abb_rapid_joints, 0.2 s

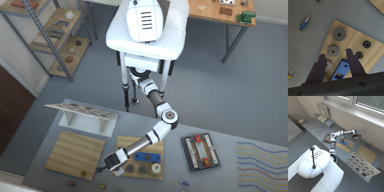R joints -45 101 90 91 79 90 -2, 788 -7 184, -1 1 -100, -69 -72 0, 42. Torso joints 675. Base. Camera 888 141 1284, -48 -8 -87, -22 98 3
MoveAbsJ [-45.1,100.9,90.1,91.0,79.1,90.5,-2.1], vmax, fine, tool0;
g_MoveTo 42.5;
Set_torso [674.7];
Set_base [0.0,0.0,0.0];

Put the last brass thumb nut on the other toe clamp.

MoveAbsJ [-35.7,100.5,91.6,85.4,79.7,89.4,-8.4], vmax, fine, tool0;
